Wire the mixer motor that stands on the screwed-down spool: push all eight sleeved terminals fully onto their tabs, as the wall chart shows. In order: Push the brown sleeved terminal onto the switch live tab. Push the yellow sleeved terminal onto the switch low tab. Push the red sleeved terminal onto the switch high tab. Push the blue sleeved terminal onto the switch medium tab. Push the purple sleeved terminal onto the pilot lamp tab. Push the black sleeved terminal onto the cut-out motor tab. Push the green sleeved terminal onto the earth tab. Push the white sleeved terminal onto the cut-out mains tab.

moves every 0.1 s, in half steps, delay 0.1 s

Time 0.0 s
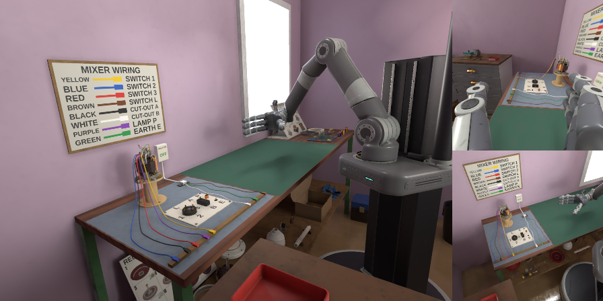C514 R538547536444507417417501556152t500408676i530590678m500590678r470590678e612470536

hold
R500496500
R500488500e500488500
R500476500e500474502
R500466500e500464502
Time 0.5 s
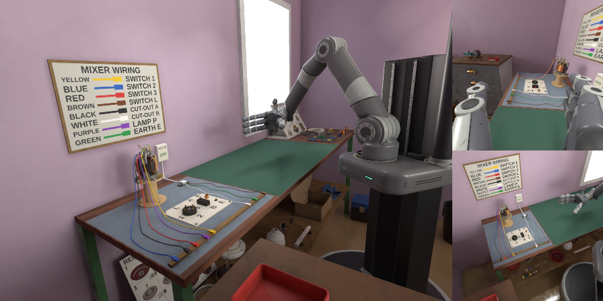C514 R538544536444507417417501556152t500408676i530590678m500590678r470590678e612467535

R500456500e500458498
R500446500e504454493
R500452500e503456495
R500460500e500460500
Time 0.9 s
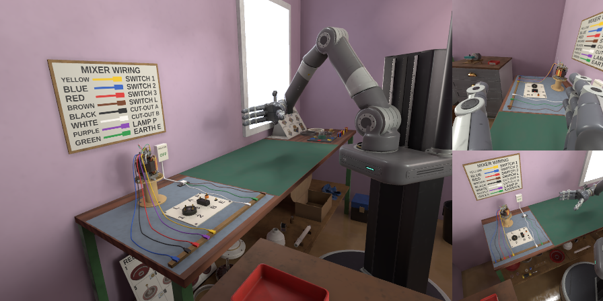C514 R538533536444507417417501556152t500408676i530590678m500590678r470590678e613457535

R500462500e500460502
R500460498e500460500
R500460498e500460498
R500462500e500462500
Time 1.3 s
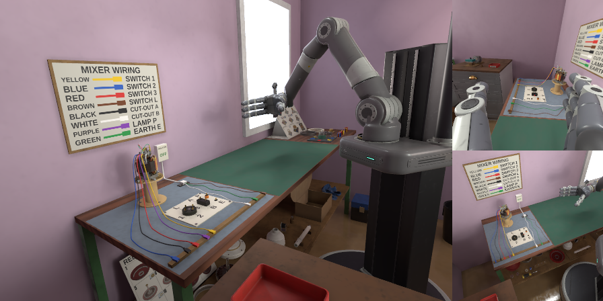C514 R538525536444507417417501556152t500408676i530590678m500590678r470590678e613451535

R500462500e500462502
R500462500e500460502
R500458500e500460500
R500460500e500462500
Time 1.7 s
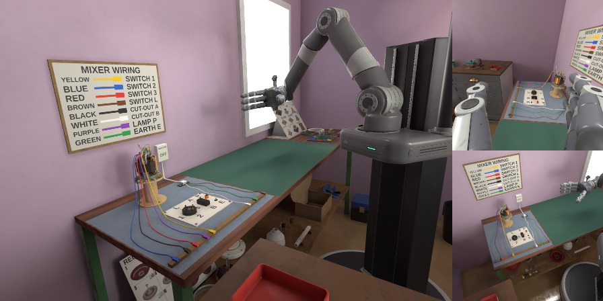C514 R538515536444507417417501556152t500408676i530590678m500590678r470590678e613439535

R500464500e500462502
R500462500e500460502
R500460500e498460502
R500468500e497462503
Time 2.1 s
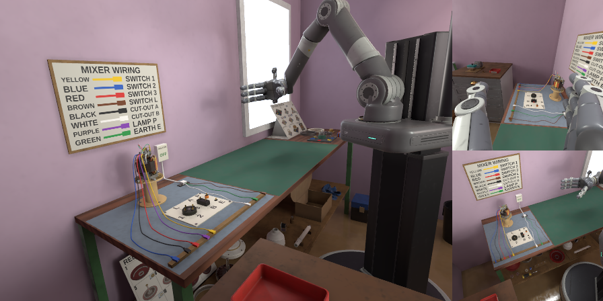C514 R538506536444507417417501556152t500408676i530590678m500590678r470590678e612431535

R500480500e497474505
Re499488504
hold
hold
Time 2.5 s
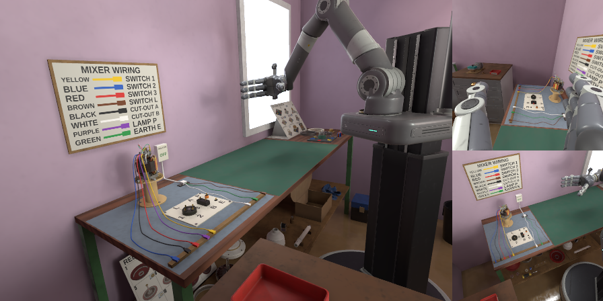C514 R538504536445507417417501556152t500408676i530590678m500590678r470590678e612427536

hold
B500500505
R500498500 B500500513
B500500524
R500498498 B500500534
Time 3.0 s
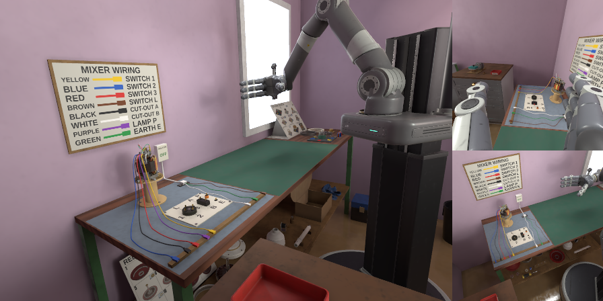C514 R537504534446507416416501554152t500408676i530590678m500590678r470590678e611427535

B500500543
R498500498 B500500552
R498500498 B500500559
B500500565
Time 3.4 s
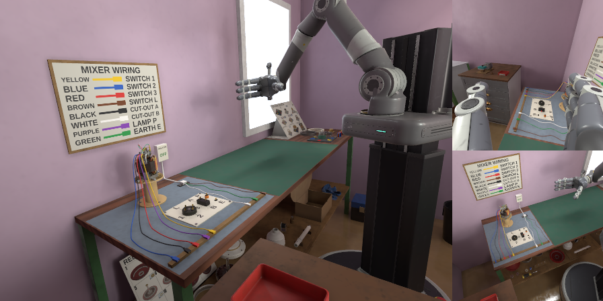C514 R531504515459507409409501541152t500408676i530590678m500590678r470590678e604427527

B500500570
R500498498 B500500574
B500500576
B500500578
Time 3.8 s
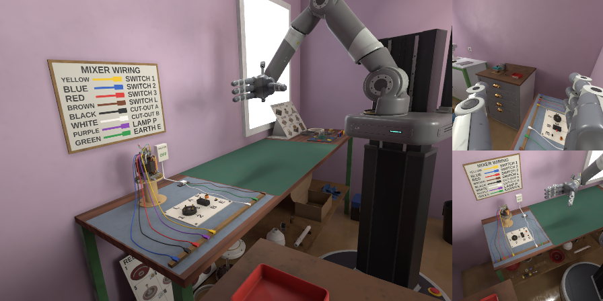C514 R529504492478507403403501523152t500408676i530590678m500590678r470590678e598427518

B500500578
B500500575
B500500572
B500500568
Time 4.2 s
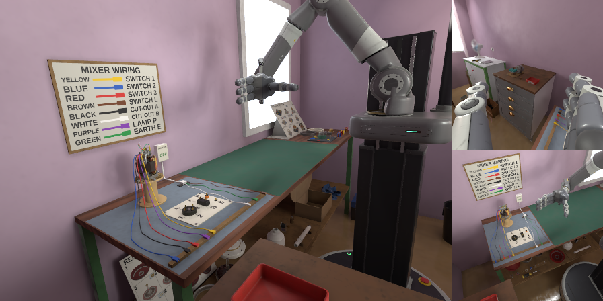C514 R533504459504507400400501496152t500408676i530590678m500590678r470590678e592427501

B500500562
B500500555
R500500502 B500500548
B500500539
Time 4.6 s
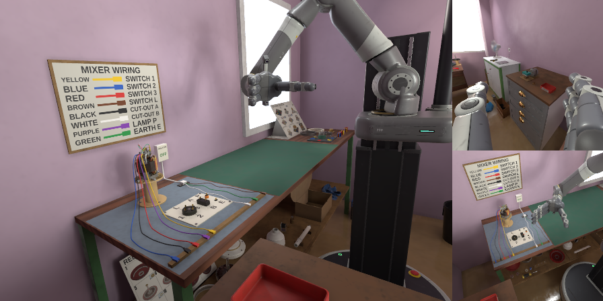C514 R540504439521507402402501479152t500408676i530590678m500590678r470590678e592427492

B500500529
B500500519
R500500502 B500500509
B504500499
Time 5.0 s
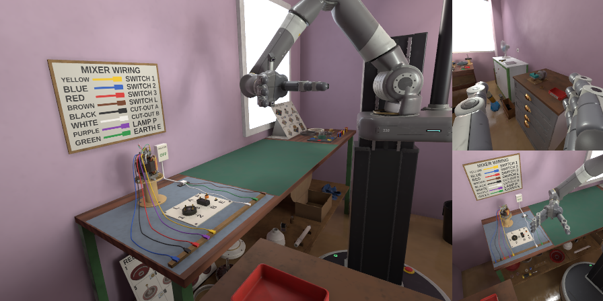C514 R545504428530507405405501470152t500408676i530590678m500590678r470590678e591427486

R500500502 B514500490
B527500481
B539499473
R498500498 B548498466
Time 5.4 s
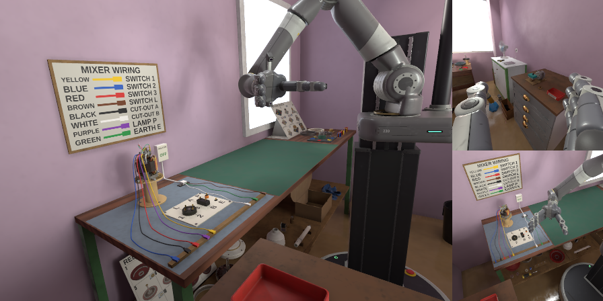C514 R539504425527507404404501473152t500408676i530590678m500590678r470590678e587427480

B555498462
B559498460
B562498458
B561498458
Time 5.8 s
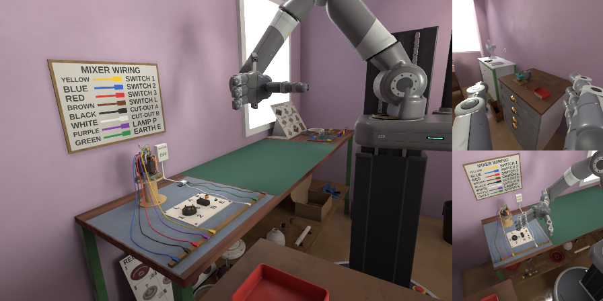C514 R521504417515507401401501485152t500408676i530590678m500590678r470590678e574427465

B558498460
R500500502 B552498465
B543499471
B532499479
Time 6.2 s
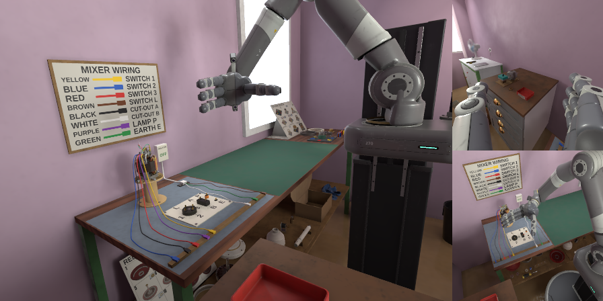C514 R502504411503507400400501497152t500408676i530590678m500590678r470590678e561427453

B520499486
R504498501 B509499494
hold
R502500500
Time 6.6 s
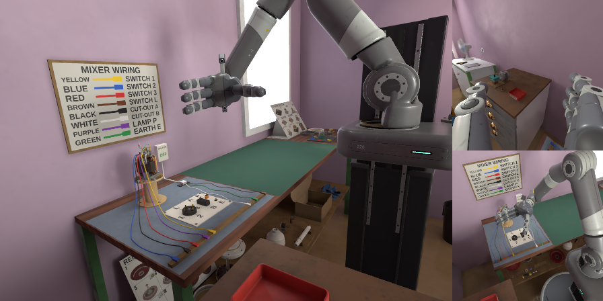C514 R496504409500507400400501500152t500408676i530590678m500590678r470590678e558427450

hold
hold
hold
hold
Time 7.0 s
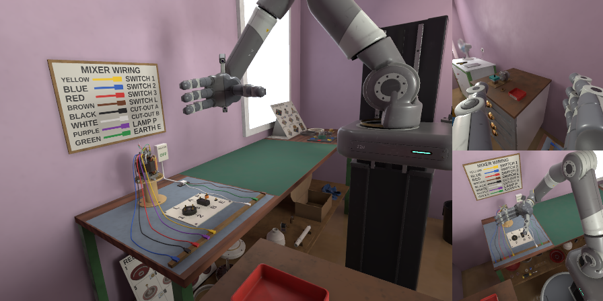C514 R496504409500507400400501500152t500408676i530590678m500590678r470590678e558427450

Ri500502499r500502499 B500500500
Ri500511495r500511495
Ri500517491r500517491
Ri500523487r500523487
Ri500521487r500521487
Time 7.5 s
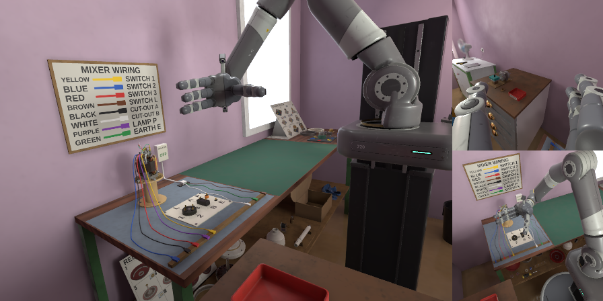C514 R496504409500507400400501500152t500408676i530602673m500590678r470602673e558427450

Ri500519487r500519487
Ri500512491r500512491
hold
hold
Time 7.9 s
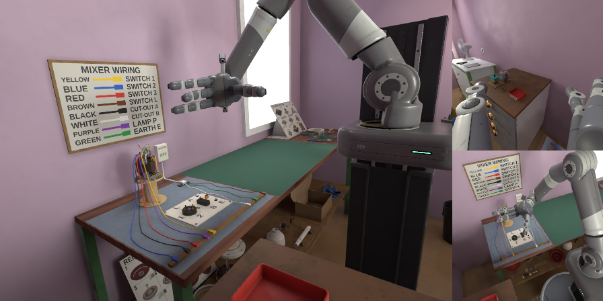C514 R496504409500507400400501500152t500407676i530624658m500590678r470624658e558427450

R500504510513494507500t500509500m500492500
R497510522526488514500t500512500m500488500
R497516532531486515500t500511500m500489500
R495522538531486515500t500509499m500490499
